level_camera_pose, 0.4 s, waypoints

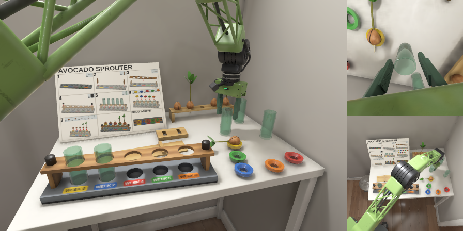R 209 317 727, 0 100 0, -70 0 72, 62. Base. Camera 402, 0 40 92, 100 1 0
R552579432500600500430500572062 B500500500

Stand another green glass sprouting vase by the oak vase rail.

R552579432500600500430500572031
